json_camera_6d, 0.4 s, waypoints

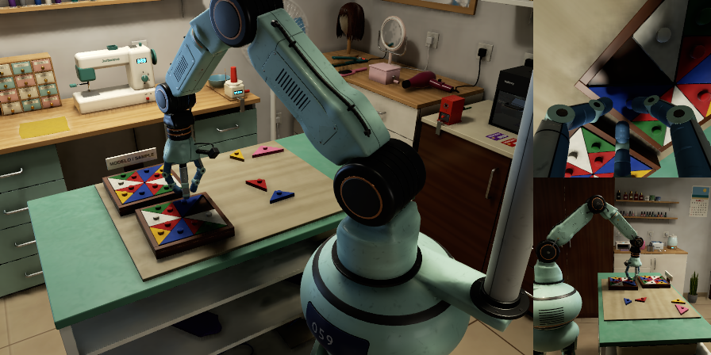R -211 33 1206, 2 90 44, -75 30 -59, 27, tips 0 -21 146, 18 11 147, -18 11 146. Base. Camera 672, -1 -88 -48
{"arm": {"position": [-0.211, 0.033, 1.206], "rotation": [0.663, 0.314, -0.679, -0.748, 0.304, -0.590], "gripper": 0.027, "thumb": [0.000, -0.021, 0.146], "index": [0.018, 0.011, 0.147], "middle": [-0.018, 0.011, 0.146]}, "base": [0.000, 0.000, 0.000]}

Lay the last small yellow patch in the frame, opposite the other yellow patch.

{"arm": {"position": [-0.158, -0.050, 1.336], "rotation": [0.831, 0.256, -0.494, -0.556, 0.414, -0.721], "gripper": 0.031, "thumb": [0.000, -0.023, 0.146], "index": [0.020, 0.012, 0.147], "middle": [-0.020, 0.011, 0.146]}, "base": [0.000, 0.000, 0.000]}
